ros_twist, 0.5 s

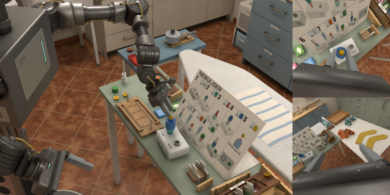R 449 -424 470, 81 15 -56, 16 -99 -2, 110. L 590 205 180, 51 -7 -86, -14 -99 0, 30. Camera 705 -917 1213, -14 75 -65, 98 18 -1

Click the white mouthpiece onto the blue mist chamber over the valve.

right_twist: {linear: {x: 0.000, y: 0.000, z: 0.000}, angular: {x: 0.00, y: 0.00, z: 0.00}}
right_gripper: {position: 0.110}
left_twist: {linear: {x: -0.115, y: 0.140, z: -0.016}, angular: {x: -0.03, y: 0.03, z: 0.60}}
left_gripper: {position: 0.050}
